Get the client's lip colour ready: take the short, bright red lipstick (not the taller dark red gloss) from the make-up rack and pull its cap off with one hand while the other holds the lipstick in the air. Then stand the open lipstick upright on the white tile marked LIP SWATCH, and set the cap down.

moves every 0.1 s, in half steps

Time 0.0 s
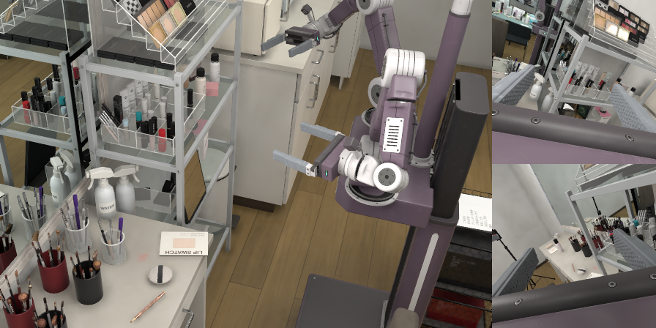C536 R537703683431507428431520569110e609658690 L539699551420507559558481580110e600650555

L500500500500500500460
L494502506494504500460
L483506518484508503460
L471510533474514504460
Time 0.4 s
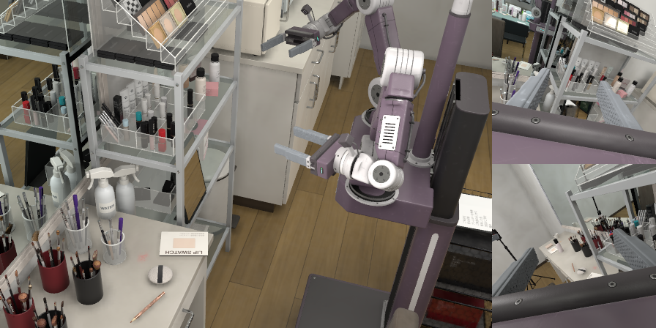C536 R537703683431507428431520569110e609658690 L537700553422511562561489578070e600650556

L462516546464522505460
L457522554456528506500
L454526559452530507500
L455530561450532508500
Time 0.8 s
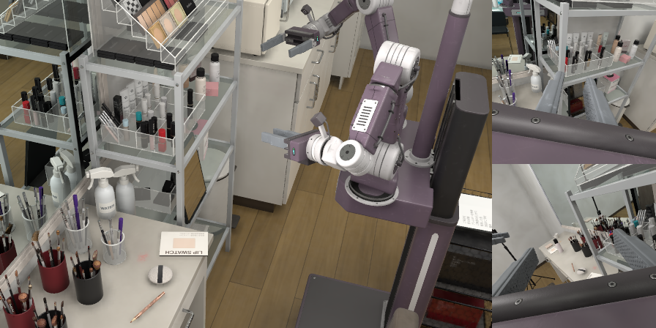C536 R536703683431507428431520569110e609658690 L527705565436530571576515563030e598649561

L459532562449532510500
L461532561449534512500
L462532559451534512500
L462532557451534512500
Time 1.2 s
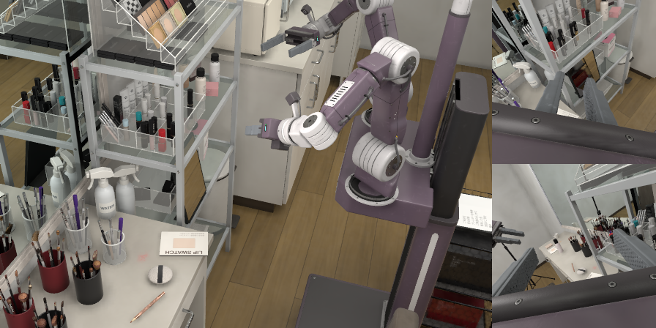C536 R536703684431507428431520569110e609658690 L519711577450550571586537535030e597649565

L461532555452534514500
L463532554452532514500
L462532552452532516500
L459532554451534518500
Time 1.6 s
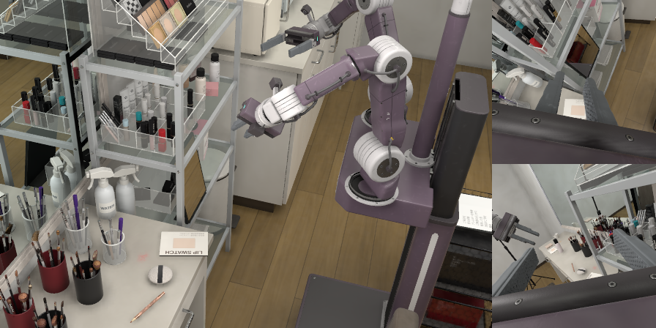C536 R536703684431507428431520569110e609658690 L509719590462572558585552491030e594649566

L457530554451534518500
L455528555454534519500
L453528555454534521500
L452528558455532523500
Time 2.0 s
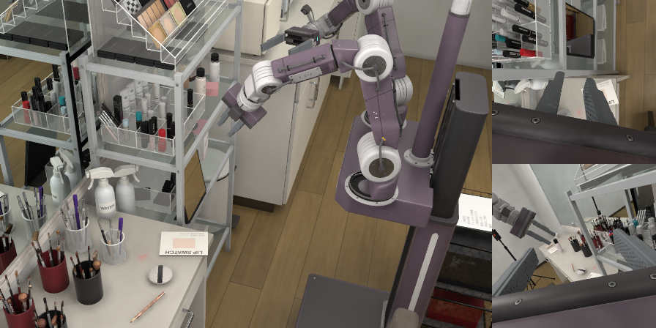C536 R536703684431507428431520569110e609658690 L499726603464584540570552452030e586650570

L448526561455532523500
L450526565456534525500
L448528567456532527500
L450528565454530528500
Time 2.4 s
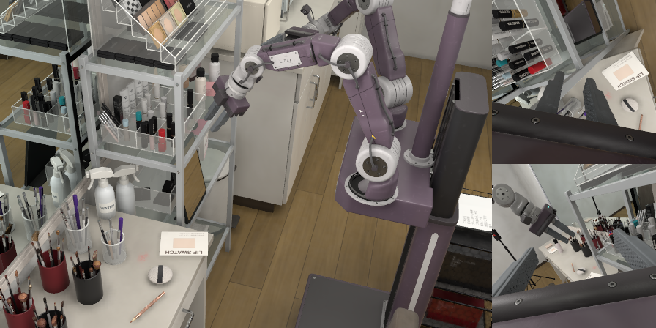C536 R536703684431507428431520569110e609658690 L489732615458588522549543424030e576654579

L449528563454530528500
L448528559453528530500
L445528556454524532500
L447520549457520535500
